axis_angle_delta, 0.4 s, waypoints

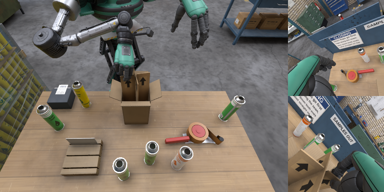R 460 -198 338, 1 -20 -98, 92 -38 9, 0, tips 14 38 124, 23 50 126, 6 52 125, -10 43 56, -22 42 51. L 553 -7 521, 0 0 -100, -100 0 0, 96, tips 15 12 123, 21 -106 124, 4 -106 125, -13 -107 122, -28 -104 102. Base. Camera 876 -387 784, -51 35 -78, 53 84 3

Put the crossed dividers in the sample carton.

right position: -0.6 0.1 -7.7; rotation: -0.03 0.04 -1.00 8.2; thumb: 0.1 1.7 -0.7; index: -0.2 -0.9 -0.3; middle: -0.1 -0.6 -0.3; ring: 0.0 0.0 0.0; little: 0.1 -0.1 0.1
left position: 0.0 0.0 0.0
